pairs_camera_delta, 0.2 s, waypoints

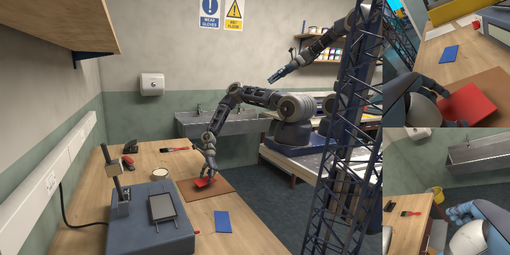R 507 -312 1170, -80 55 -23, -17 17 97, 81, tips 13 -10 103, 18 89 104, 3 90 105, -11 90 102. L 69 258 961, -40 92 0, -55 -24 80, 28, tips 13 -12 104, 12 -68 105, 5 -38 53, -8 -36 47. Camera 565, 1 -96 -28

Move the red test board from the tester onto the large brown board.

R: position x=+0 y=+0 z=+0 rotation rx=+0.1 ry=+0.0 rz=+0.0 | L: position x=+0 y=+12 z=+5 rotation rx=-0.4 ry=-0.3 rz=+0.9 grip=-15 thumb thumb_x=+1 thumb_y=-14 thumb_z=-2 index index_x=+1 index_y=+13 index_z=-2 middle middle_x=+0 middle_y=+0 middle_z=+0 ring ring_x=+0 ring_y=+0 ring_z=+0
